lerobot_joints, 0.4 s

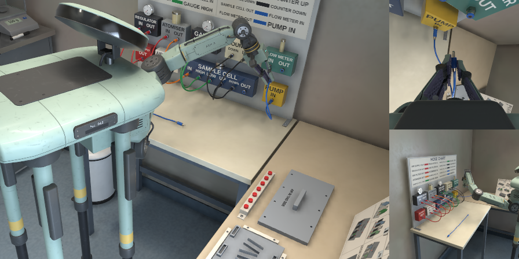R joints -41 104 65 76 -99 -82 -69, 881 -62 255, 44 -38 -82, 36 -76 54, 12. Torso joints 616. Base. Camera -461 -924 984, 62 57 -54, 71 -70 8
{"j1.pos": -41.5, "j2.pos": 104.0, "j3.pos": 65.0, "j4.pos": 75.7, "j5.pos": -99.4, "j6.pos": -82.1, "j7.pos": -69.1, "grip.pos": 10, "t1.pos": 616.3, "forward.pos": 0.0, "left.pos": 0.0, "turn_left.pos": 0.0}

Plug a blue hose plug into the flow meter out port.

{"j1.pos": -34.2, "j2.pos": 103.9, "j3.pos": 63.7, "j4.pos": 59.4, "j5.pos": -100.1, "j6.pos": -82.8, "j7.pos": -51.8, "grip.pos": 0, "t1.pos": 615.8, "forward.pos": 0.0, "left.pos": 0.0, "turn_left.pos": 0.0}
